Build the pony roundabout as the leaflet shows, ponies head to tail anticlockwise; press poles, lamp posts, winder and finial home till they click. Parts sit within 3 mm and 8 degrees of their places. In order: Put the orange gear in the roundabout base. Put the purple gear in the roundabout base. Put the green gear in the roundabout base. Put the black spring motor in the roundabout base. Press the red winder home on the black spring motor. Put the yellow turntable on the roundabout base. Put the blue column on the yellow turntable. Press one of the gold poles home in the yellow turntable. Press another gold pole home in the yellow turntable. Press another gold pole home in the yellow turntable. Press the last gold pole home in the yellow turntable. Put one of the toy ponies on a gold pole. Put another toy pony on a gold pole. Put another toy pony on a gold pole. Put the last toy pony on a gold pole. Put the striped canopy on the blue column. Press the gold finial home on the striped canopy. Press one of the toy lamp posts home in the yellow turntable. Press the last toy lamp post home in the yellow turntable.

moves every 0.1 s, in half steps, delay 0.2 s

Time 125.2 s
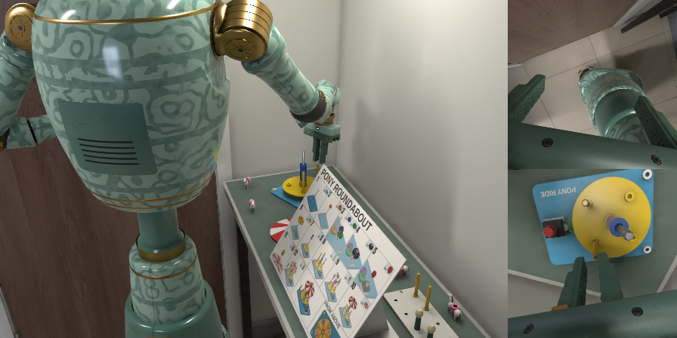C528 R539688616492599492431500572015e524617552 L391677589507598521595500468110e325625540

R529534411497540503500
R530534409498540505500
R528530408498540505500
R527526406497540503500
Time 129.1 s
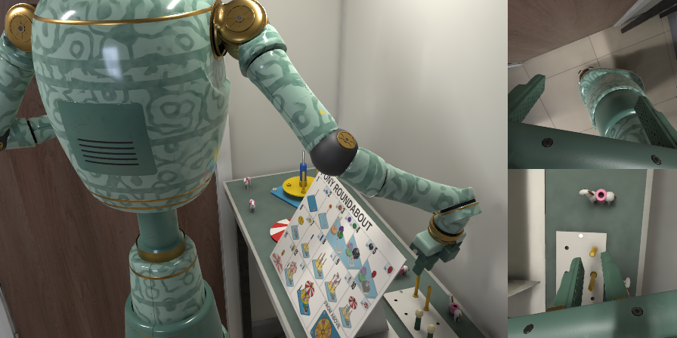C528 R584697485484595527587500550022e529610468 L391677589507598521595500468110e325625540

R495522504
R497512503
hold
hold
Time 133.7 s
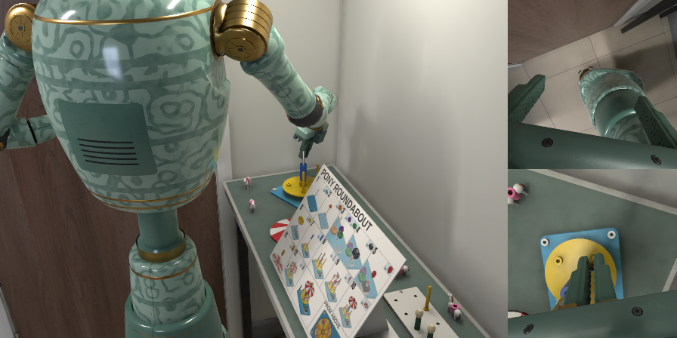C528 R526692631477595522570501571006e522619552 L391677589507598521595500468110e325625540

R499500498
hold
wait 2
R502502499499502498500
R502504499
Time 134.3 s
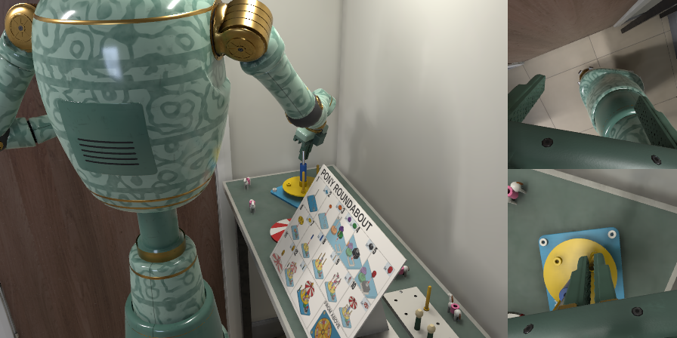C528 R526693631477595522570501571006e521619552 L391677589507598521595500468110e325625540

R501506497
R501508497
R502510499
R500510500
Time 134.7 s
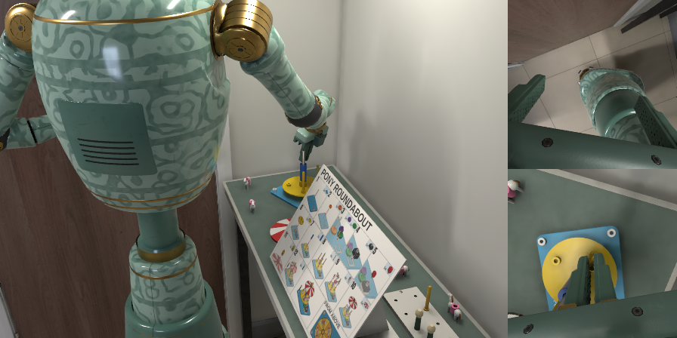C528 R527694630478595521571500570006e521619552 L391677589507598521595500468110e325625540

R498508501
R498510501498500501500
R499514503
R498518501497500499500
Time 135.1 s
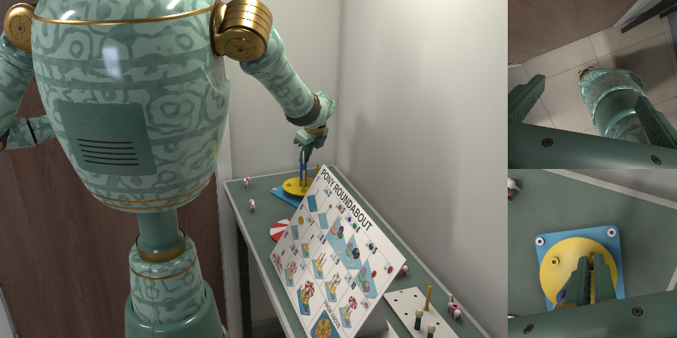C528 R527695630478595521571500570006e520619553 L391677588507598521595500468110e325625540

R498522501497500499500
R498526501498500501500
R498528501496500502500
R499532498
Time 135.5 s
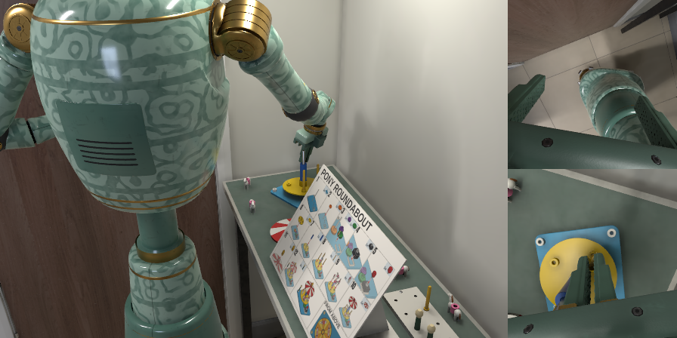C528 R527696631478596519571502570006e520617556 L391677588507598521595500468110e325625540

hold
R503502503500500500500
hold
hold
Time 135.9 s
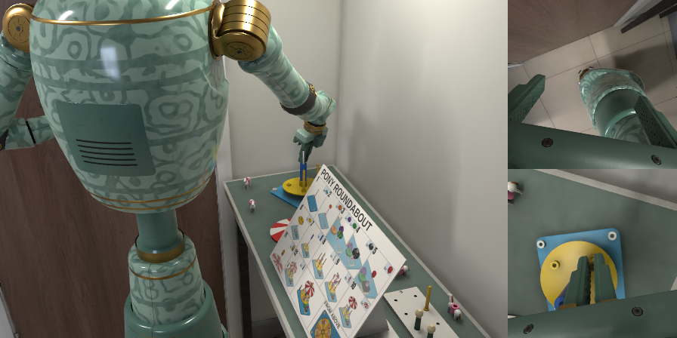C528 R526696632477596518571504570006e519614560 L391677588507598521595500468110e325625540

R499504498
hold
hold
hold
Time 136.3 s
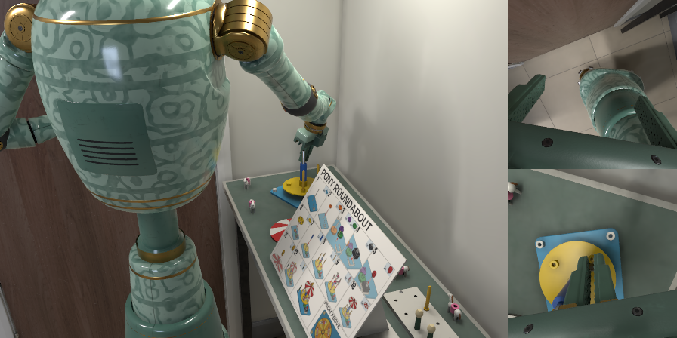C528 R527696633477596518571504570006e519615560 L391677589507598521595500468110e325625540

R500506496
R499506494504500498500
R500508489504500498500
R499508487504500498500
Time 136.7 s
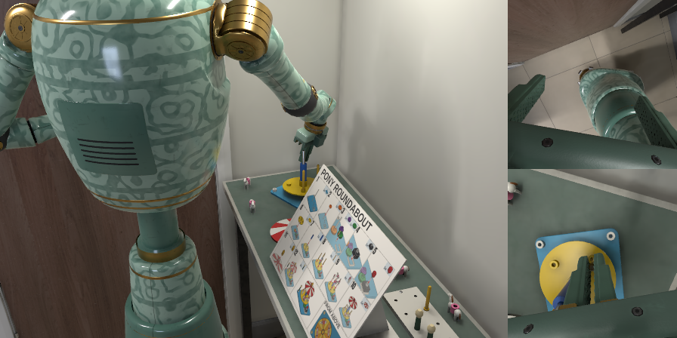C528 R527696632477596518571504570006e519615559 L391677589507598521595500468110e325625540

R499510487
R497514488
R498518490
R499522492492498501500
